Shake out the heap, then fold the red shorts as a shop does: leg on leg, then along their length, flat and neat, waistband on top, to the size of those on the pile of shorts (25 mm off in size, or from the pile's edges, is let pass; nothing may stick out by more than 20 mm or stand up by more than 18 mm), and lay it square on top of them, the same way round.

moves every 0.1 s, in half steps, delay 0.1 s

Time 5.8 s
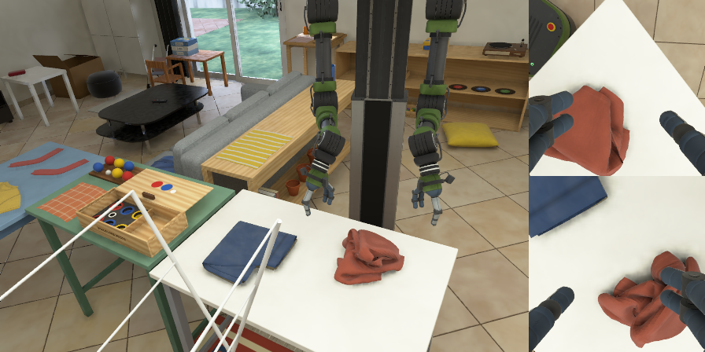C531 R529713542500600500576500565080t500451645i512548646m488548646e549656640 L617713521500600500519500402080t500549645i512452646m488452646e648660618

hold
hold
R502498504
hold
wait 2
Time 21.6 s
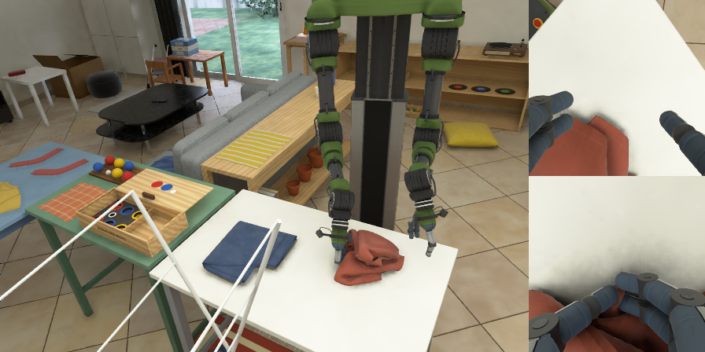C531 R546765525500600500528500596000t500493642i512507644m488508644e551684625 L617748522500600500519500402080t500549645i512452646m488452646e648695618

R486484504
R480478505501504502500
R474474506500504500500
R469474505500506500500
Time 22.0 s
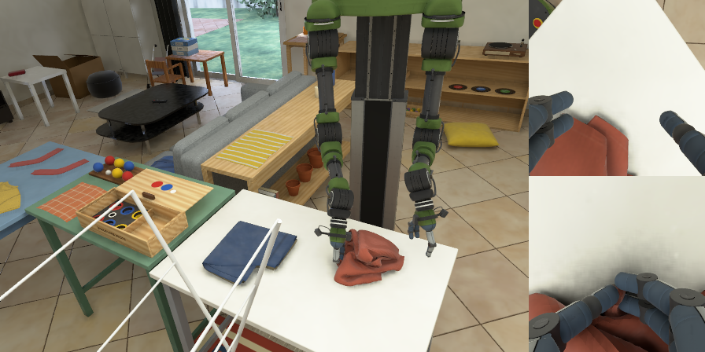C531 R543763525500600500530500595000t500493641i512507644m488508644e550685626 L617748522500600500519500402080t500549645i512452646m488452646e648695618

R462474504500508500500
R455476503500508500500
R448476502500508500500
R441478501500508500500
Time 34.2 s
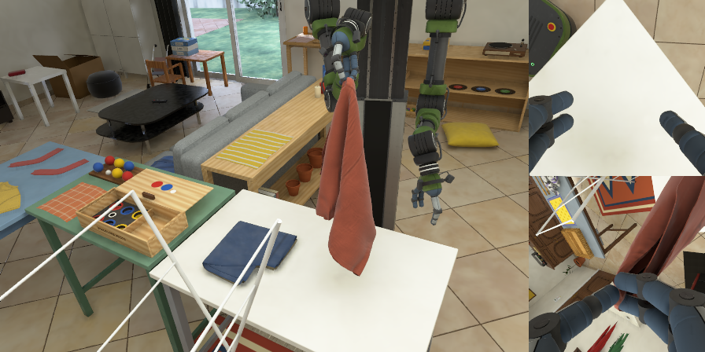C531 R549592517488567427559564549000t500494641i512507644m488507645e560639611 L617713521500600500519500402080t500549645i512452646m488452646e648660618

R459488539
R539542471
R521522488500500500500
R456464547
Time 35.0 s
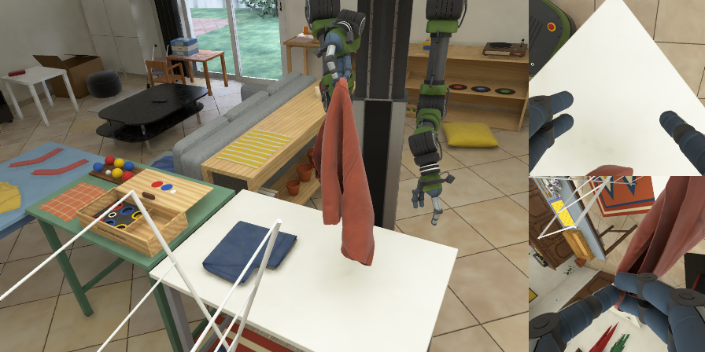C531 R545593520488567426559564548000t500494641i512507644m488507645e557641613 L617713521500600500519500402080t500549645i512452646m488452646e648660618

R472438531
R467448533
hold
hold
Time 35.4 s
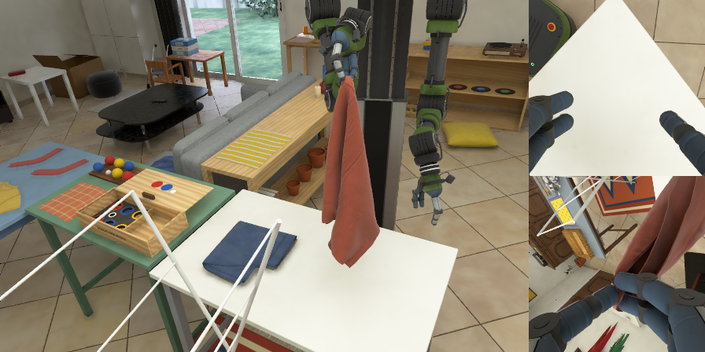C531 R546589519488567426559565548000t500494641i512507644m488507645e558639611 L617713521500600500519500402080t500549645i512452646m488452646e648660618

hold
hold
hold
hold
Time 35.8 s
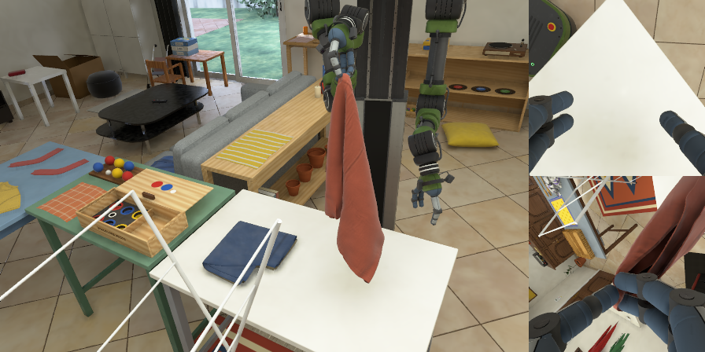C531 R545588520488567426559565548000t500494641i512507644m488507645e558639610 L617713521500600500519500402080t500549645i512452646m488452646e648660618

hold
hold
hold
hold
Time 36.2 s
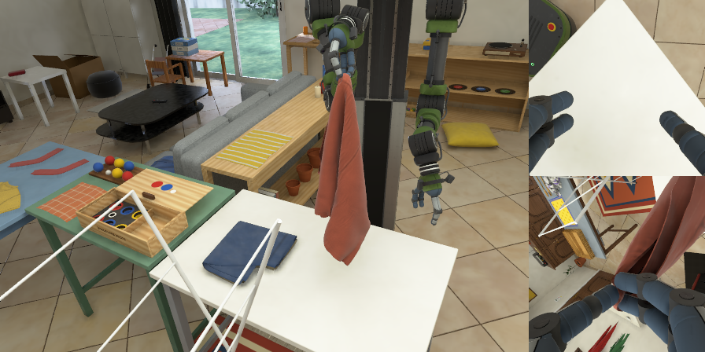C531 R545588520488567426559565548000t500494641i512507644m488507645e558639610 L617713521500600500519500402080t500549645i512452646m488452646e648660618

hold
R500496504
hold
hold
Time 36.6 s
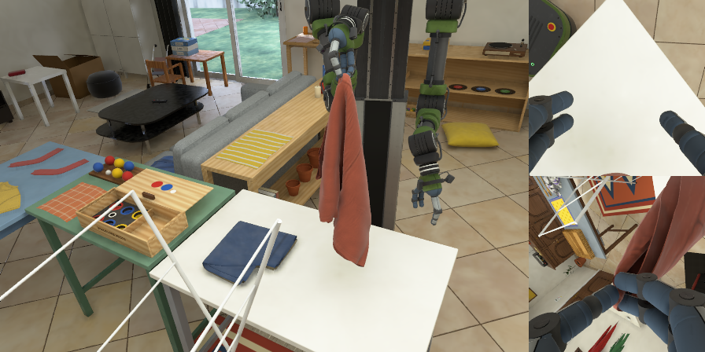C531 R545588520488567426559565548000t500494641i512507644m488507645e558639610 L617713521500600500519500402080t500549645i512452646m488452646e648660618

R498498505
hold
hold
hold
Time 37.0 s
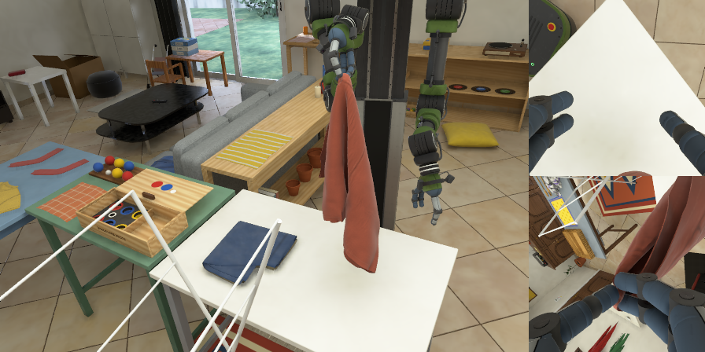C531 R545588520488567426559565548000t500494641i512507644m488507645e558639610 L617713521500600500519500402080t500549645i512452646m488452646e648660618

hold
hold
hold
hold
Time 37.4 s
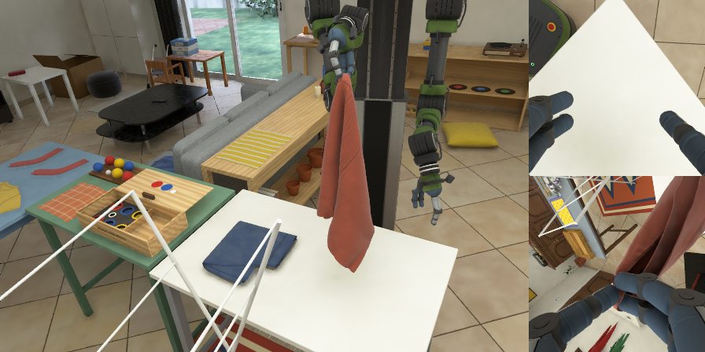C531 R545588520488567426559565548000t500494641i512507644m488507645e558639610 L617713521500600500519500402080t500549645i512452646m488452646e648660618

hold
hold
hold
hold
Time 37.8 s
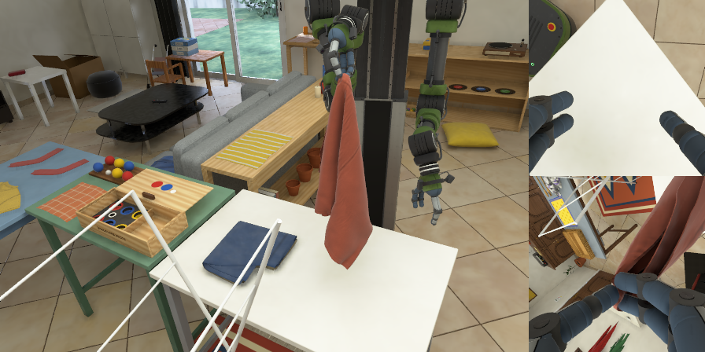C531 R545588520488567426559565548000t500494641i512507644m488507645e558639610 L617713521500600500519500402080t500549645i512452646m488452646e648660618

hold
R500496504
hold
hold
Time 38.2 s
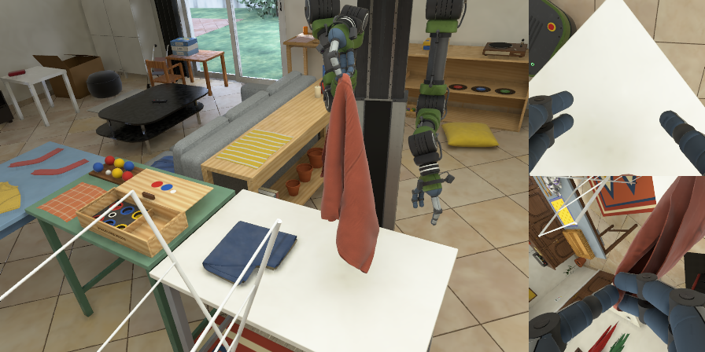C531 R545588520488567426559565548000t500494641i512507644m488507645e558639610 L617713521500600500519500402080t500549645i512452646m488452646e648660618

hold
hold
hold
hold
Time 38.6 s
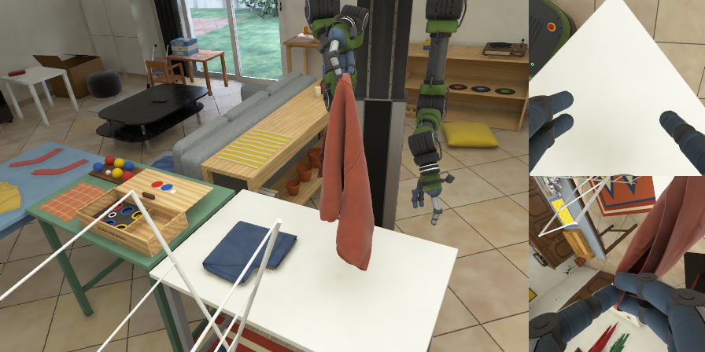C531 R545588520488567426559565548000t500494641i512507644m488507645e558639610 L617713521500600500519500402080t500549645i512452646m488452646e648660618

hold
hold
hold
hold
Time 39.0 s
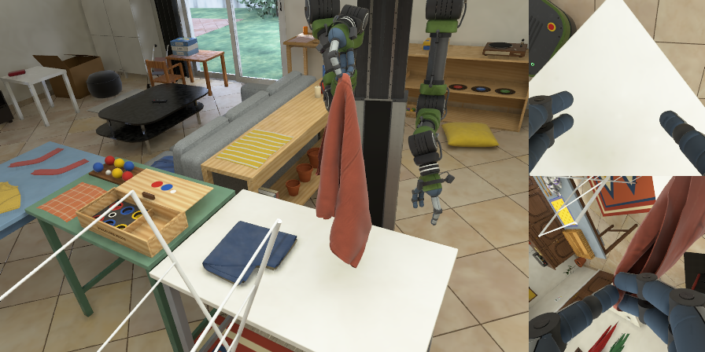C531 R545588520488567426559565548000t500494641i512507644m488507645e558639610 L617713521500600500519500402080t500549645i512452646m488452646e648660618

hold
hold
hold
hold
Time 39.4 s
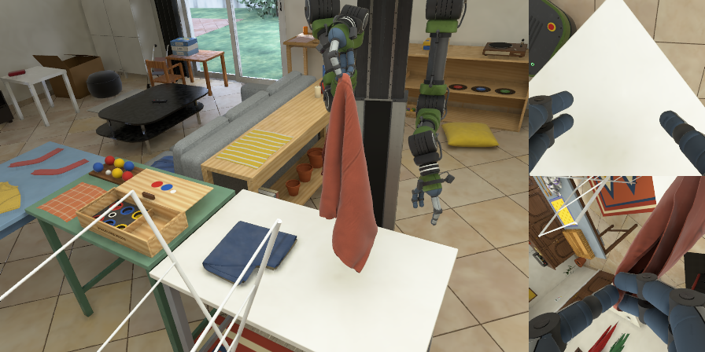C531 R545588520488567426559565548000t500494641i512507644m488507645e558639610 L617713521500600500519500402080t500549645i512452646m488452646e648660618

hold
hold
hold
hold
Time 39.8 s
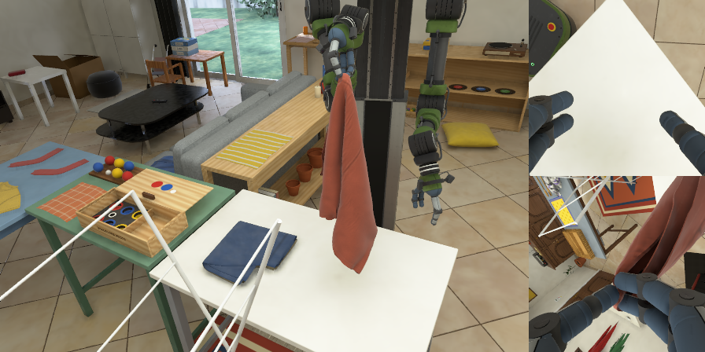C531 R545588520488567426559565548000t500494641i512507644m488507645e558639610 L617713521500600500519500402080t500549645i512452646m488452646e648660618

hold
hold
hold
hold
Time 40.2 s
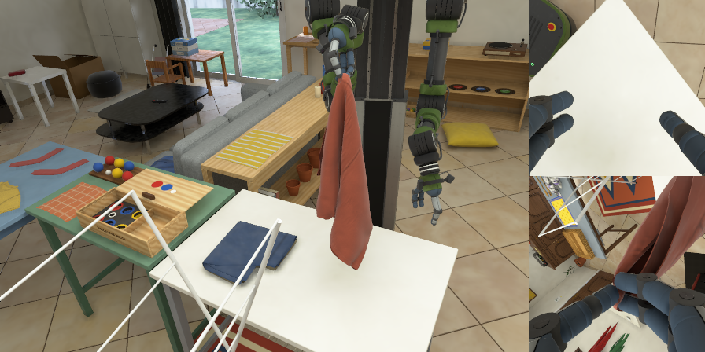C531 R545588520488567426559565548000t500494641i512507644m488507645e558639610 L617713521500600500519500402080t500549645i512452646m488452646e648660618

hold
hold
hold
hold
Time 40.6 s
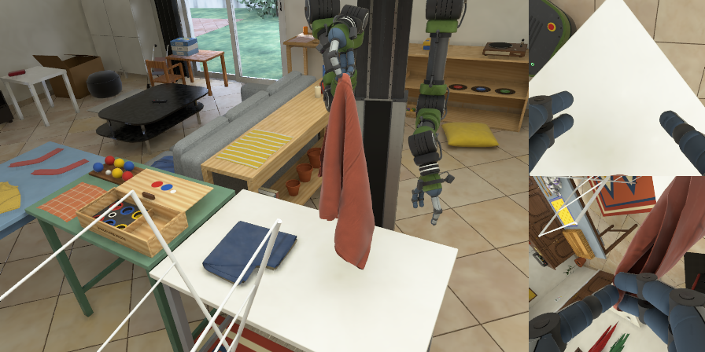C531 R545588520488567426559565548000t500494641i512507644m488507645e558639610 L617713521500600500519500402080t500549645i512452646m488452646e648660618

hold
hold
hold
L498492510498498505500t500497500i500503500m500503500
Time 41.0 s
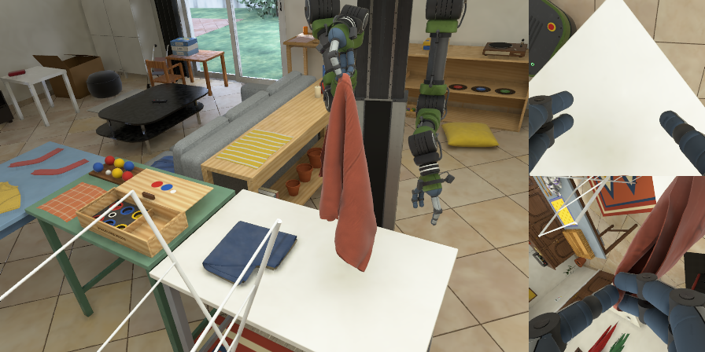C531 R545588520488567426559565548000t500494641i512507644m488507645e558639610 L617713521500600500519500402080t500549645i512452646m488452646e648660618

L494486516498494510500t500496500
L491476524494492516500t500486499i500511500m500511500
L489470529494488520500t500496500i500503500m500503500
L486464537491486524500t500485498i500512499m500512499
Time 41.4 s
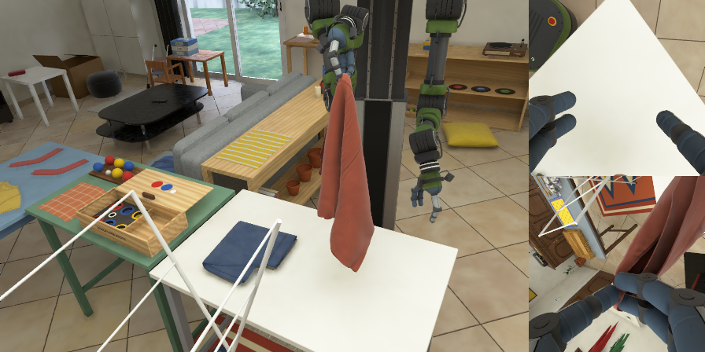C531 R545588520488567426559565548000t500494641i512507644m488507645e558639610 L616711523495600499521500402065t500541645i512458646m488458646e649661622

L485458543491484528500t500504500i500498500m500498500
L483454548489482534500
L479450550488480536500
L478446552487480539500
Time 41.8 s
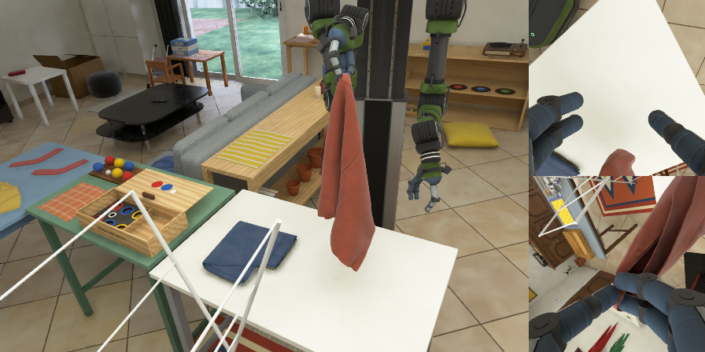C531 R545588520488567426559565548000t500494641i512507644m488507645e558639610 L614705529480598493530499405066t500542645i512459646m488459646e653662631

L477444555487478539500
L476444558488478541500
L477442559488478541500
L477442559487478544500
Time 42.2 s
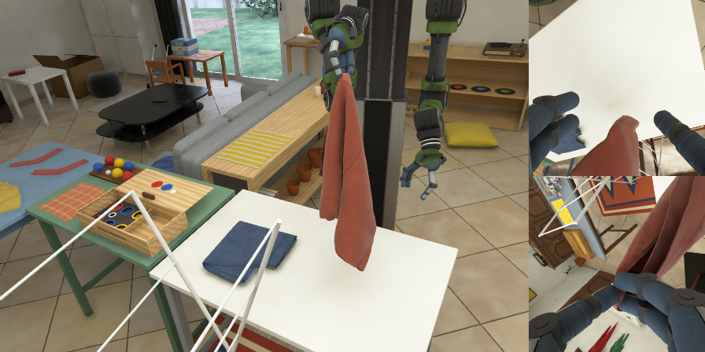C531 R545588520488567426559565548000t500494641i512507644m488507645e558639610 L610697536464592484540500408069t500543645i512457646m488457646e657662639

L477444559487478544500
L476446558488478541500
L477448555487478539500
L478450552488480536500
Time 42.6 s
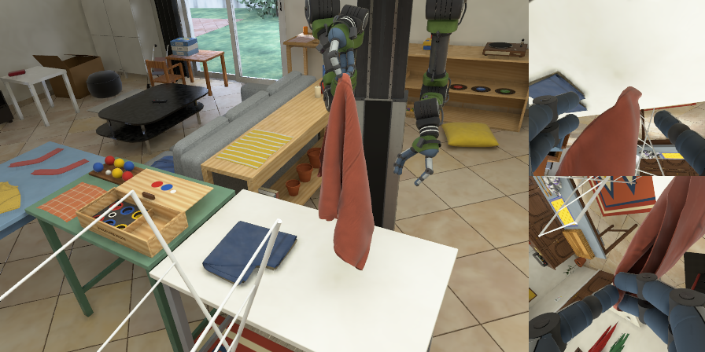C531 R545588520488567426559565548000t500494641i512507644m488507645e558639610 L606687546445579472551505414069t500544645i512457646m488457646e664659655

L478452548490482536500
L481456544491484533500
L483462539491486528500
L485468534491488524500
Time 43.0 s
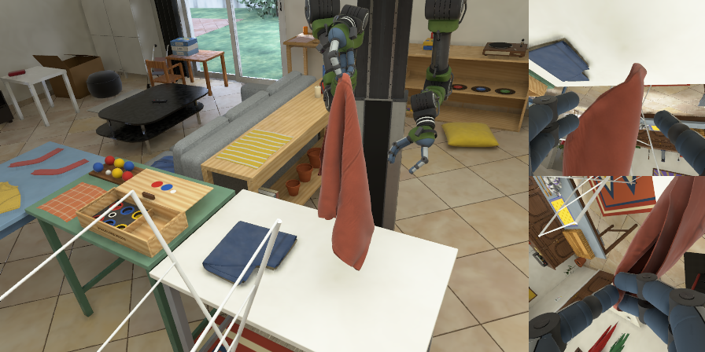C531 R545588520488567426559565548000t500494641i512507644m488507645e558639610 L602680552435566462558511419069t500544645i512457646m488457646e671656663

L489474527493490519500
L492484521495492513500
hold
hold
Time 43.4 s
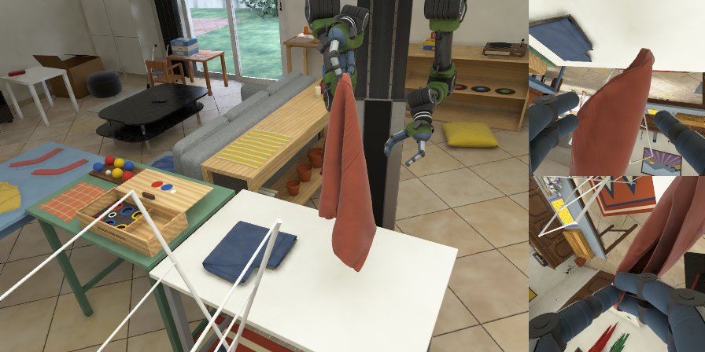C531 R545588520488567426559565548000t500494641i512507644m488507645e558639610 L601676556431558456561514422069t500544645i512457646m488457646e676654666

hold
L499498503
hold
hold
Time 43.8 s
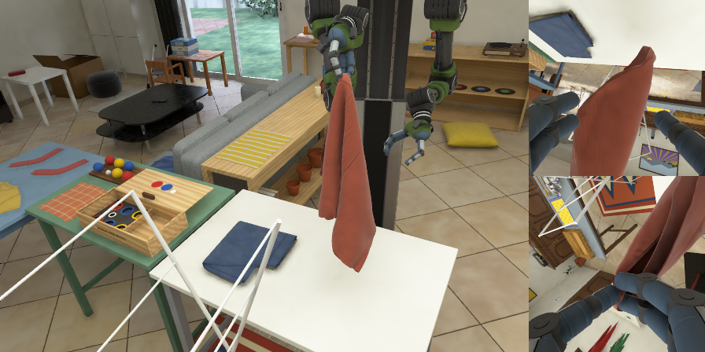C531 R545588520488567426559565548000t500494641i512507644m488507645e558639610 L601676556431557456562514423069t500544645i512457646m488457646e676654666

hold
hold
hold
hold
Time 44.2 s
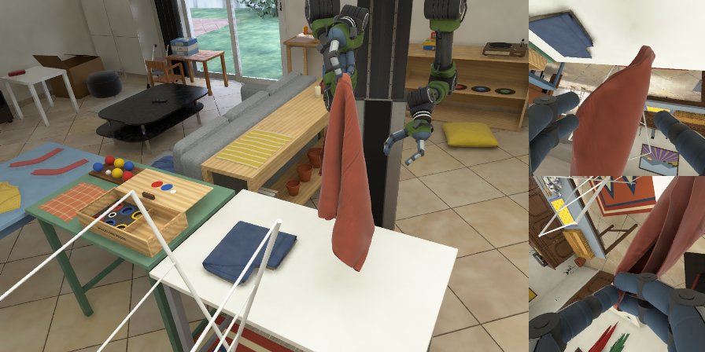C531 R545588520488567426559565548000t500494641i512507644m488507645e558639610 L601676556431557456562514423069t500544645i512457646m488457646e676654666

hold
hold
hold
hold
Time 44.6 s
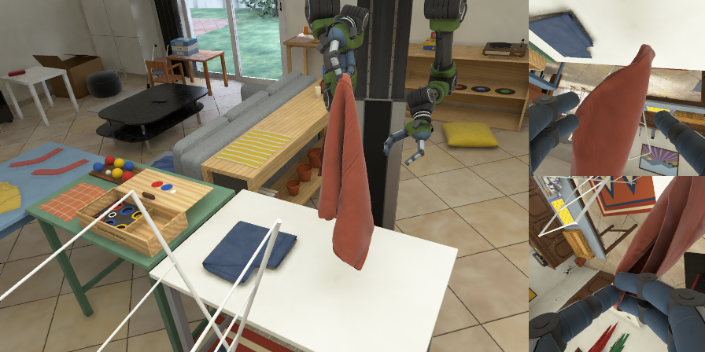C531 R545588520488567426559565548000t500494641i512507644m488507645e558639610 L601676556431557456562514423069t500544645i512457646m488457646e676654666

hold
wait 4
R500498500 L502500499501502497500t500496500i500504500m500504500
R499500494497498499500 L505502496t500492500i500506500m500506500
R498504481497496499500 L508506489502502495500t500497500i500503500m500503500
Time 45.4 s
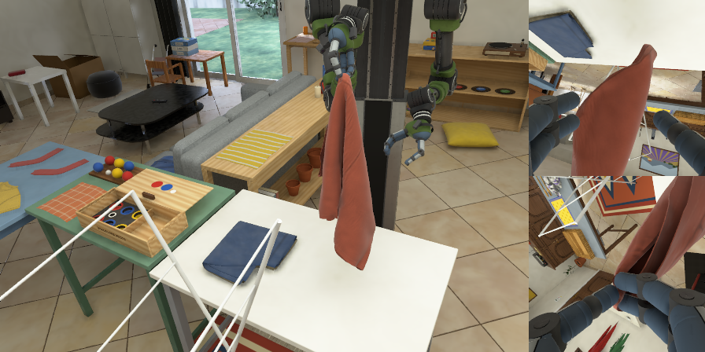C531 R545588520488566426559565548000t500494641i512507644m488507645e558639610 L601676556431558456561514422063t500540645i512460646m488460646e675654666

R495508469497494499500 L511510486503502492500t500491500i500507500m500507500
R493512457496490500500 L516512482504502489500t500501500i500501500m500501500
R494514445495488498500 L518514478505502487500
R494516435493486499500 L521516475506502484500i500498500m500498500
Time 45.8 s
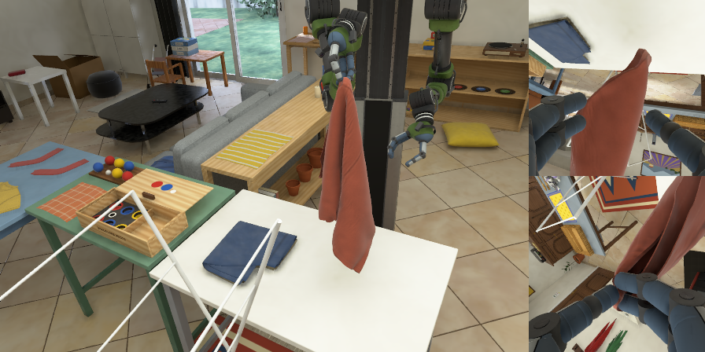C531 R544590514490566425557565550000t500494641i512507644m488507645e556638610 L603678554433561458561513422056t500536645i512464646m488464646e673655665

R491518425492484497500 L522518472506502484500
R491522418492484497500 L525520468506502484500
R490524412492482497500 L527520468508502483500
R490524408492482497500 L528522465507504481500
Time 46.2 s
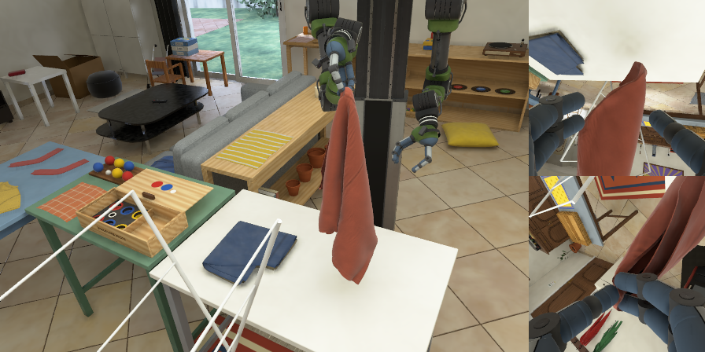C531 R543594500498563422553566553000t500494641i512507644m488507645e552637608 L607682548439569461561510421060t500539645i512462646m488462646e667657660

R490524403490480498500 L528522465507504481500
R489526401490480498500 L528522465506504480500
R489526401490480498500 L528522465508502479500
R487524402490480498500 L528522465508502479500
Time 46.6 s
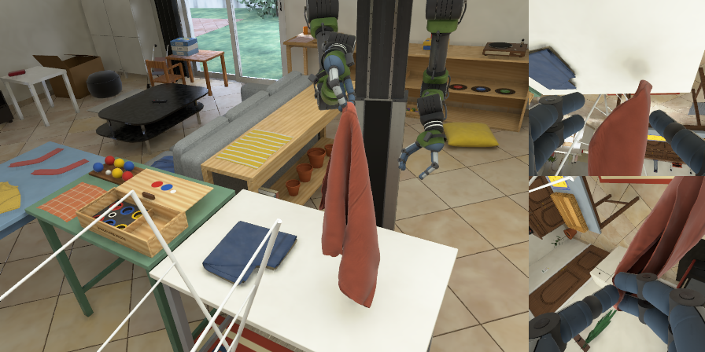C531 R542598484507560420548568555000t500494641i512507644m488507645e549633604 L611685542445576465560507420060t500539645i512462646m488462646e663659655

R489524406490480498500 L528522465507504481500
R489522410490482498500 L529520467507504481500
R491522414492482497500 L527520468505504482500
R492520422492484497500 L524518471506502484500
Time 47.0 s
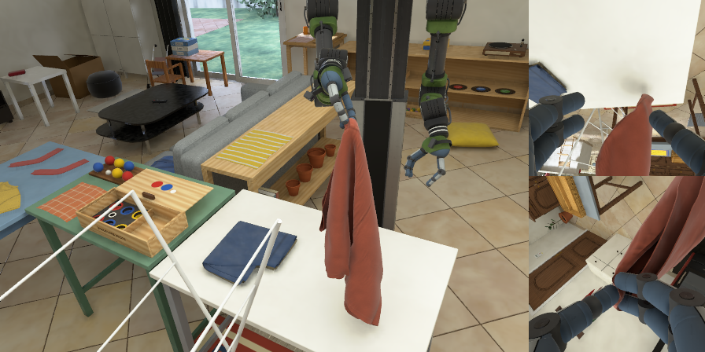C531 R540602471515557419544570557000t500494641i512507644m488507645e546629600 L615689537452582469559504420060t500539645i512462646m488462646e660660650

R491518429493486499500 L522518472506502484500
R494514439493488499500 L519514475505502487500
R494510450495490498500 L517512479503502488500
R496506464495492498500 L515510484502502490500
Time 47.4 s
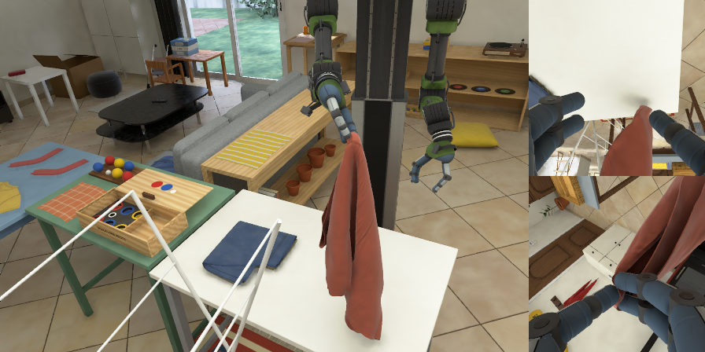C531 R539605458522554419539571558000t500494641i512507644m488507645e543621594 L619692532459587472558501419060t500539645i512462646m488462646e658661643

R496502478 L510508489503502492500
R497502488
R498498496 L504500498501500497500
hold
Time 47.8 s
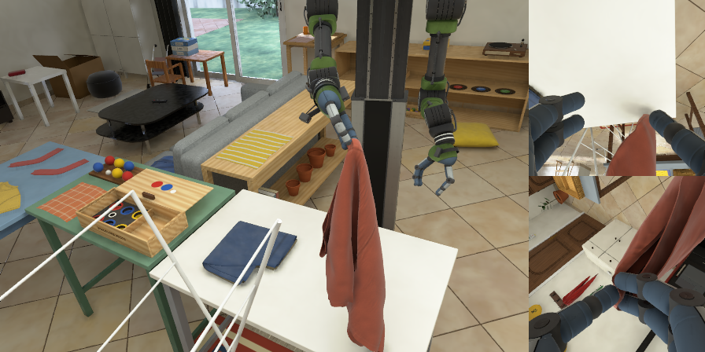C531 R539606455524553418538572558000t500494641i512507644m488507645e542618592 L620693530461588473558501418060t500539645i512462646m488462646e657662641

L501498502
hold
hold
hold
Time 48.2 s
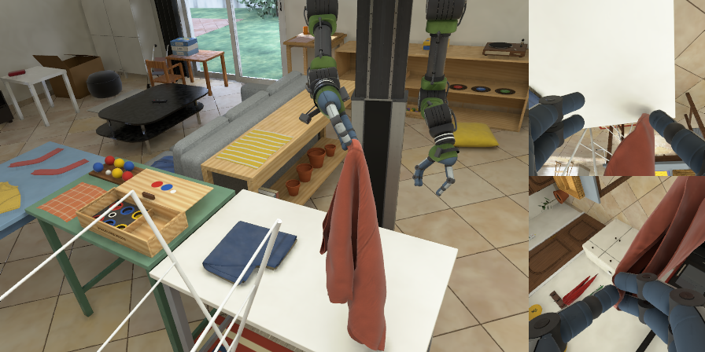C531 R539606455524553418538572558000t500494641i512507644m488507645e542618592 L620693530462588473558500418060t500539645i512462646m488462646e657662641

hold
R500504513500500500500
R500512524503500501500
R501524535505500502500
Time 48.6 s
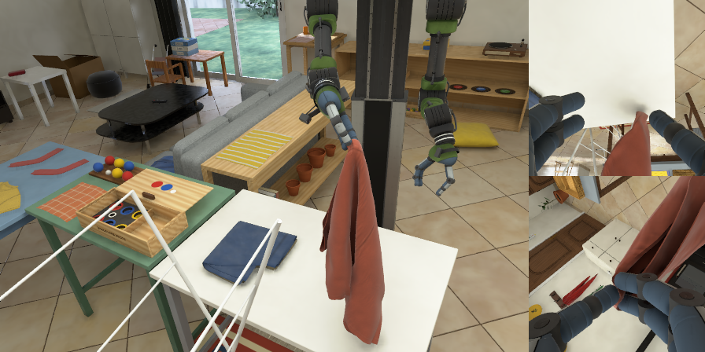C531 R539607455524553419538572558000t500494641i512507644m488507645e542618592 L620693530462588473558500418060t500539645i512462646m488462646e657662641

R501530546507500501500
R501538555509500500500
R502546561510500502500
R503552567512500501500
